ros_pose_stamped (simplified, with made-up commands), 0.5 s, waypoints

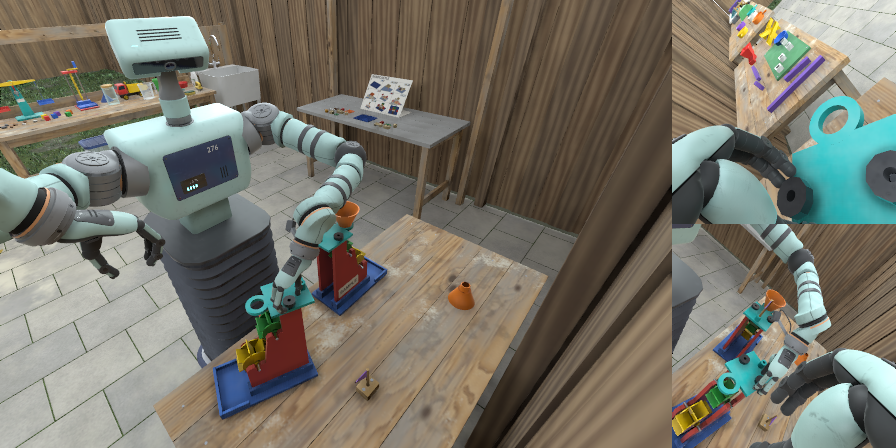R 437 -281 561, -9 -3 -100, 9 100 -3, 34, tips 13 16 104, 20 63 105, 6 62 105. L 469 -49 307, 0 0 -100, -15 99 0, 40, tips 13 -13 104, 20 -66 105, 6 -66 105. Base. Camera 886 -314 867, -57 58 -59, 73 69 -3
right_pose: {position: {x: 0.4369, y: -0.2808, z: 0.5612}, orientation: {x: -0.045, y: -0.998, z: 0.015, w: 0.045}}
right_gripper: {position: 0.0337}
right_thumb: {thumb_x: 0.0133, thumb_y: 0.0161, thumb_z: 0.1044}
right_index: {index_x: 0.0197, index_y: 0.0627, index_z: 0.1052}
right_middle: {middle_x: 0.0057, middle_y: 0.0620, middle_z: 0.1053}
left_pose: {position: {x: 0.4691, y: -0.0487, z: 0.3073}, orientation: {x: -0.077, y: 0.997, z: 0.001, w: 0.002}}
left_gripper: {position: 0.0403}
left_thumb: {thumb_x: 0.0131, thumb_y: -0.0129, thumb_z: 0.1045}
left_index: {index_x: 0.0201, index_y: -0.0655, index_z: 0.1052}
left_middle: {middle_x: 0.0058, middle_y: -0.0660, middle_z: 0.1055}
base: {forward: 0.0000, left: 0.0000, turn_left: 0.000}

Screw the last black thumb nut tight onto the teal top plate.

right_pose: {position: {x: 0.4368, y: -0.2821, z: 0.5609}, orientation: {x: -0.045, y: -0.998, z: 0.015, w: 0.045}}
right_gripper: {position: 0.0338}
right_thumb: {thumb_x: 0.0132, thumb_y: 0.0162, thumb_z: 0.1044}
right_middle: {middle_x: 0.0057, middle_y: 0.0621, middle_z: 0.1053}
left_pose: {position: {x: 0.4681, y: -0.0508, z: 0.3072}, orientation: {x: -0.583, y: 0.812, z: -0.003, w: -0.005}}
left_gripper: {position: 0.0337}
left_thumb: {thumb_x: 0.0131, thumb_y: -0.0179, thumb_z: 0.1045}
left_index: {index_x: 0.0201, index_y: -0.0605, index_z: 0.1052}
left_middle: {middle_x: 0.0058, middle_y: -0.0610, middle_z: 0.1055}
base: {forward: -0.0001, left: 0.0000, turn_left: 0.000}
